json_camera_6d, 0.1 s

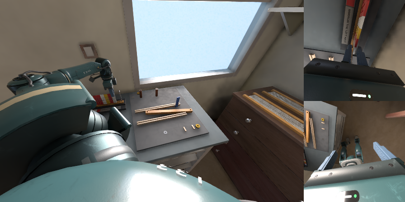R 363 19 93, 0 74 67, 68 49 -54, 110. L -270 -49 696, -1 74 67, -21 -66 73, 16. Base. Head 47 42. Camera 549, 0 -74 -67
{"right": {"position": [0.363, 0.019, 0.093], "rotation": [0.732, -0.456, 0.506, 0.681, 0.491, -0.543], "gripper": 0.110}, "left": {"position": [-0.270, -0.049, 0.696], "rotation": [-0.978, 0.133, -0.158, -0.207, -0.655, 0.727], "gripper": 0.016}, "base": [0.000, 0.000, 0.000], "head": [0.821, 0.734]}

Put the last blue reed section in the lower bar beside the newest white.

{"right": {"position": [0.363, 0.019, 0.093], "rotation": [0.732, -0.456, 0.506, 0.681, 0.491, -0.543], "gripper": 0.110}, "left": {"position": [-0.270, -0.051, 0.694], "rotation": [-0.978, 0.133, -0.158, -0.207, -0.655, 0.727], "gripper": 0.016}, "base": [0.000, 0.000, 0.000], "head": [0.820, 0.734]}
